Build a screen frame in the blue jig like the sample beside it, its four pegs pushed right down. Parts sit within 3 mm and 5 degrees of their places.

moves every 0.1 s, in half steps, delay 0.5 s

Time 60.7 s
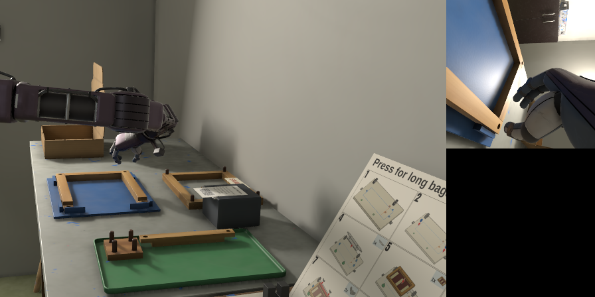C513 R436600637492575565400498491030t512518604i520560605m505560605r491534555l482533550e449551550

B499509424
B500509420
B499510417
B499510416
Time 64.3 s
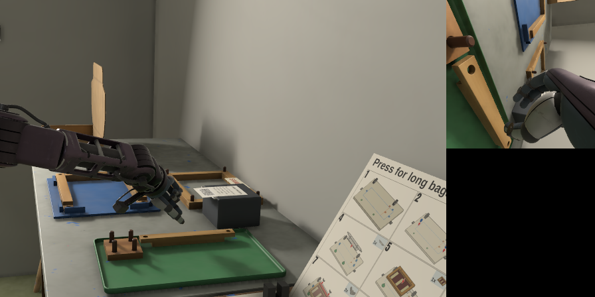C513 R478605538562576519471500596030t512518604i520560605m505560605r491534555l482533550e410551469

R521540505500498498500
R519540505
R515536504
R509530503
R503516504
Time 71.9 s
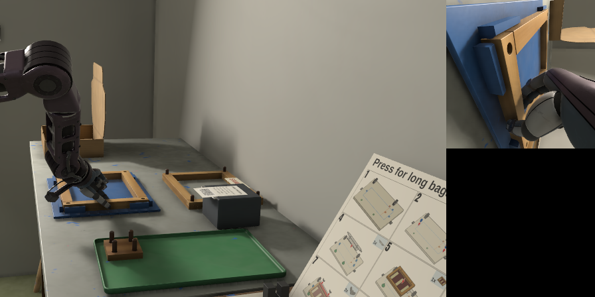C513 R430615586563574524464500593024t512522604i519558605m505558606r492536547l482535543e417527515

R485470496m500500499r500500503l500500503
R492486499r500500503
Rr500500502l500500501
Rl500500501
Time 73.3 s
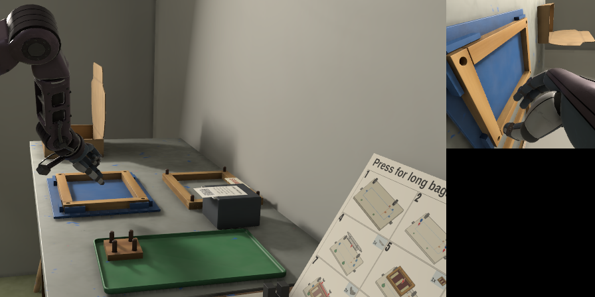C513 R426599584563573524464500593033t513515605i520566606m505555602r492534555l482533550e411512513

R498496502t500505501i499492501
R498482502t500512501i500488501
R498466502t500513501i500486501e480464503
R498460500t500513500i500487500
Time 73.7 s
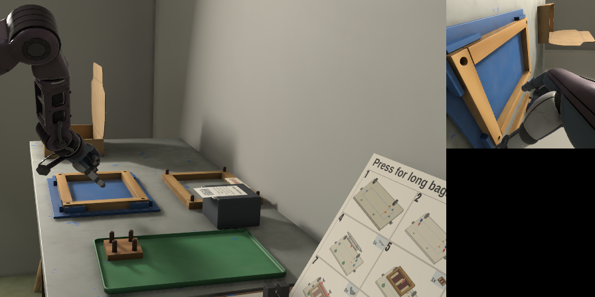C513 R426599584563573524464500593060t513490603i514588604m505537566r492534555l482533550e411512513

R496464501t500512500i500487500
R498478500t500513500i500488500
Rt500512500i500488500
R500498502t500510500i500489500
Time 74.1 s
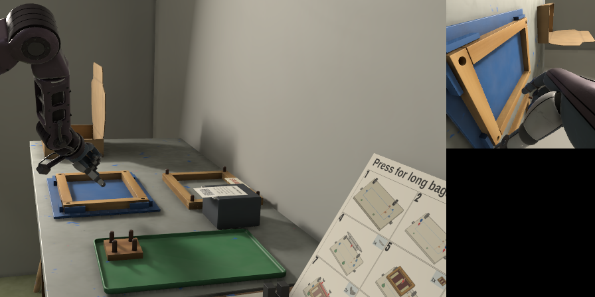C513 R426597584563574524464500593048t513497605i513579605m505537562r492534555l482533550e410508513

Rt500508500i500495500
Rt500500499
Rt501510498i502488497m500500499r500500499l500500499
R496500501t500503500i500498500m500500501r499500500l500500501
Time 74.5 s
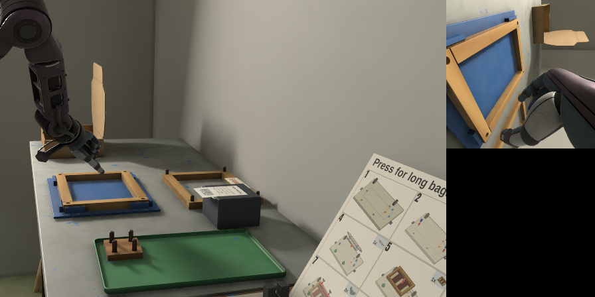C513 R426592584563573524464500593028t513511605i513565605m505537562r492534555l482533550e407504513

R494496501503498504500t501514497i502487496m500500499r500500499l500500499
R490492502506494509500t500499501i499504501m500500501r500500501l500500501
R488488498509490515500t500506498i500494498m500500499r500500499l500500499
R488484492513486516500t499495502i498507502m500500501r500500501l500500501
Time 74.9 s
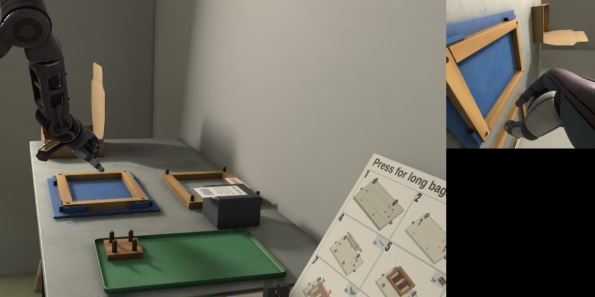C513 R426591584563573524464500593013t513520604i513556605m505537562r492534555l482533550e407504513

R493478483515484516500
R501476469514484514500
R510476452512486512500
R519480434509490507500
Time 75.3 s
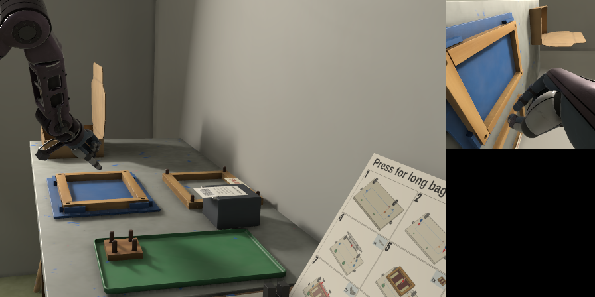C513 R425591584561575527463497593000t513529603i514547603m505537562r492533555l482533549e408505510

R529488416i500501500
R536498401499500496500e464572382
R542508390493506493500e453572388
R546516377487512492500e443566400
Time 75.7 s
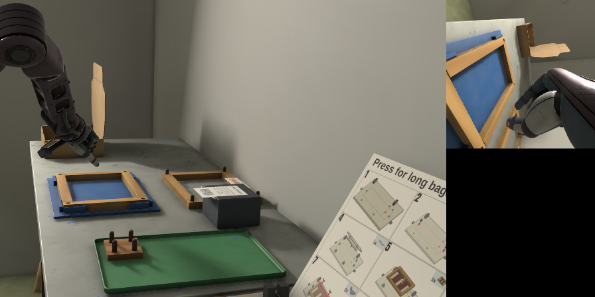C513 R424587581549578539455484588007t512525605i513553605m505537563r492533556l482533550e411513493

R540522376483514493500e437552413
R533522383481516493500e437538427
R525522396481516495500e444534442
R516518416483516497500e455526459
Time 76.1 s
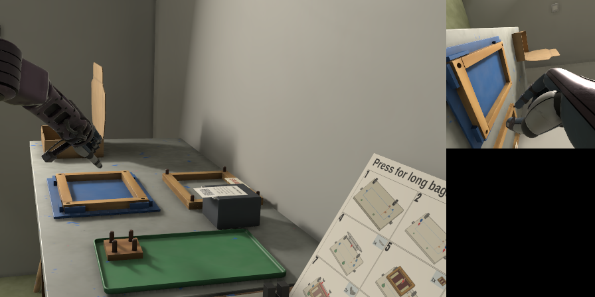C513 R429584565545577545451480585008t512524605i513554605m505537563r492533556l482533550e407526468

R511512443488512498500
R504504473
R501500492
hold
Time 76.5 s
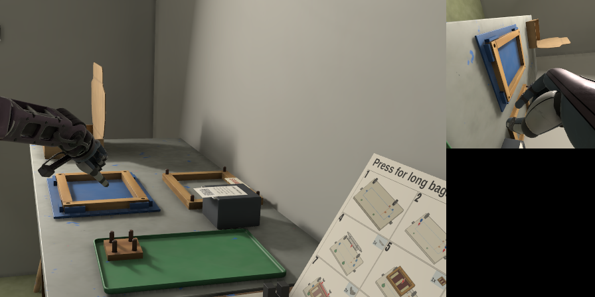C513 R439589537554579530460493591008t512524605i513554605m505537563r492533556l482533550e392539447

hold
hold
R499528504
R499556504
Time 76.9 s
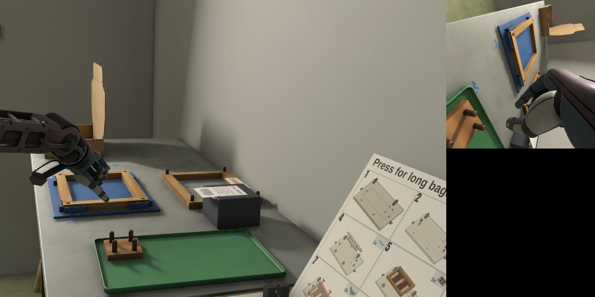C513 R441591526556580521466500594008t512524605i513554605m505537563r492533556l482533550e388541444

R501566504
R500558502
R498536502
hold
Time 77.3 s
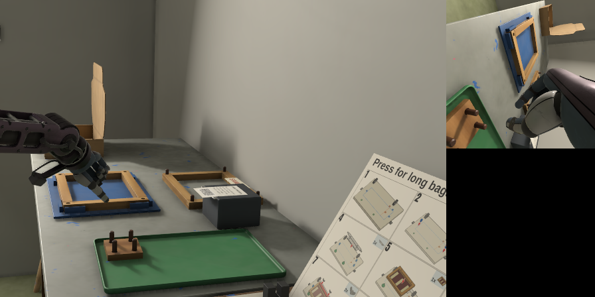C513 R441591526556580521466500594008t512524605i513554605m505537563r492533556l482533550e387541444

hold
hold
R509514503
R519530503
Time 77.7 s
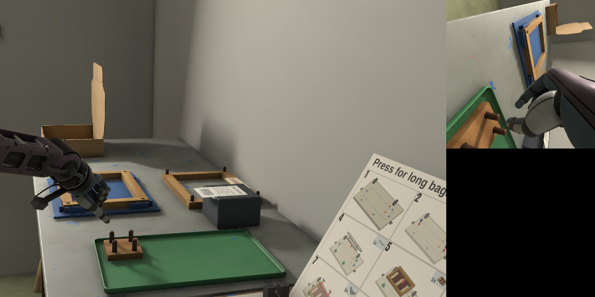C513 R441604526556580521466500594008t512524605i513554605m505537563r492533556l482533550e390545445

R519536505
R511532504
R505518503
R500506502
hold
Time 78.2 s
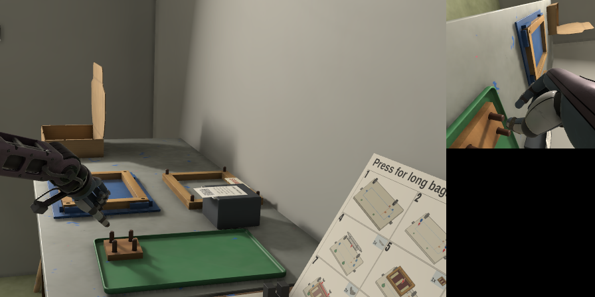C513 R441605526557580521466500594008t512524605i513554605m505537563r492533556l482533550e390546446

hold
Rt500507499i500496500
hold
Rt500506500i500496500
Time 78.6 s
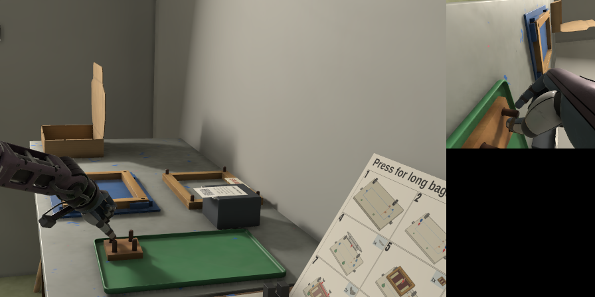C513 R444612526556580521466500594008t512524605i513554605m505537563r492533556l482533550e393549448

Rt501500500i500499500
Rt501504498i501495498m500500498r500500499l500500499
Rt501508497i501491497m500500497r500500497l501500498
R498486502i501493497e500486498
R498460502m500500497l501500498
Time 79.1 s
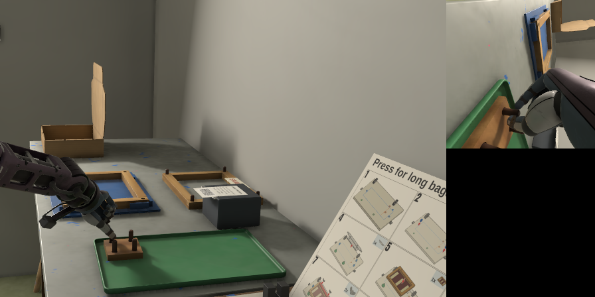C513 R444612526556580521466500594002t512529604i513551605m505537563r492533556l482533550e393549448

R490438514500496498500i501494498r500500498l500500498
R475428533500488500500m500500497r500500498l500500498
R459442556500478502500r500500498l500500498
R448468576500470502500
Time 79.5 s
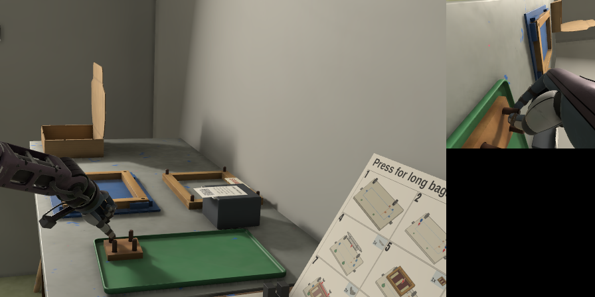C513 R444612526556580521466500594000t513530604i513549605m505537561r492533555l482533549e393549448

R439490587502466502500i501493498m500500497r500500498l500500498e539494538
R436500590502464502500e544498547
R438500589502466502500e545498549
R436500590502464502500m500500498r500501498l500501499e546506557
